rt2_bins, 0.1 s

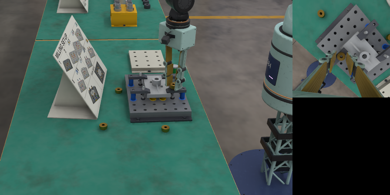R 606 161 99, 0 0 -100, 61 -79 0, 38. Camera 902 1644 904, -11 -86 -50, -99 11 3

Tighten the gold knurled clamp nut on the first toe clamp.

0 128 128 128 128 128 160 200
